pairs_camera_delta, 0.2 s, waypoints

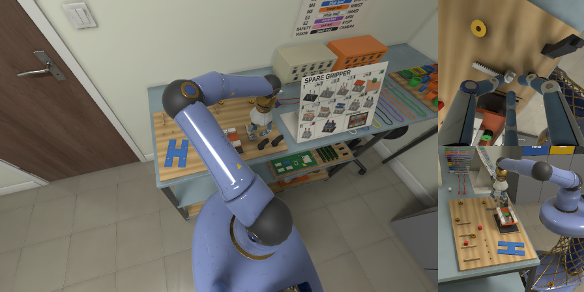R 169 -64 816, 0 54 84, 15 83 -54, 27, tips 0 -22 147, 19 11 147, -19 11 146. Base. Head -15 57. Camera 728, 0 -54 -84

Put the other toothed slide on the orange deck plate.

position x=+0 y=+8 z=+13 rotation rx=+0.2 ry=-0.4 rz=-0.8 grip=-1 thumb thumb_x=+0 thumb_y=+1 thumb_z=+0 index index_x=+0 index_y=+0 index_z=+0 middle middle_x=+0 middle_y=+0 middle_z=+0 | base forward=+0 left=+0 turn_left=+0.0 | head pan=+0.3 tilt=+0.0
